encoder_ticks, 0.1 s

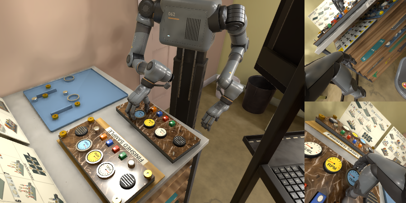R joints 17 13 -48 106 -16 -98 74, 513 -53 925, 3 -1 -100, 91 -42 3, 60, tips 16 3 123, 27 80 125, 6 80 124, -14 43 56. L joints -52 17 -9 132 32 -47 -37, 252 251 782, 0 0 -100, -87 50 0, 80, tips 17 2 123, 28 -94 124, 6 -95 125, -17 -96 121. Torso joints 735. Base. Camera 1131 313 1533, -72 -35 -60, -44 90 1
2243,2198,1506,3255,1861,938,2887,60,16,3,123,27,80,125,6,80,124,-14,43,56,1452,2242,1948,3553,2415,1513,1627,80,17,2,123,28,-94,124,6,-95,125,-17,-96,121,735,0,0,2048

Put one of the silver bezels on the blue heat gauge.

2246,2195,1509,3262,1865,928,2879,73,17,-3,123,28,89,125,6,90,124,-14,42,60,1451,2243,1948,3553,2415,1514,1627,80,16,1,123,28,-94,124,6,-95,125,-16,-95,121,735,0,0,2048
